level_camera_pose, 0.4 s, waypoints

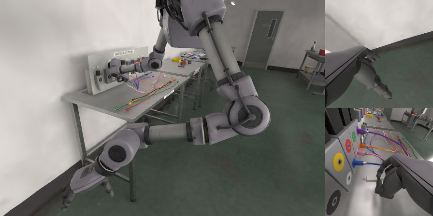R -323 461 1383, -34 90 28, 73 6 68, 0, tips 14 36 109, 21 52 111, 5 45 63, -12 43 56, -28 41 51. L -190 478 347, 0 100 0, 100 0 6, 96, tips 15 12 123, 26 -105 124, 5 -106 125, -16 -106 122, -40 -102 103. Base. Camera 542, 2 45 90, 100 -5 0
R419615596466590528573506568000t500500500i500500500m500500500r500500500l500500500 L452620337500600500600500506096t500500500i500500500m500500500r500500500l500500500 B500500500

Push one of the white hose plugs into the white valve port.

R415615598t502506498i499493496m500499501r500500501l500499501
